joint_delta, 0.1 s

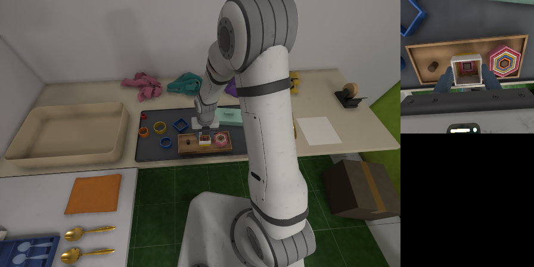R joints -31 34 123 0 23 16, 436 221 869, 0 0 -100, 26 -97 0, 52. Torso joints 540. Camera -6 163 1559, 55 10 -83, 18 -98 0

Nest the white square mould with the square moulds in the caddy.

R500507499500493500490
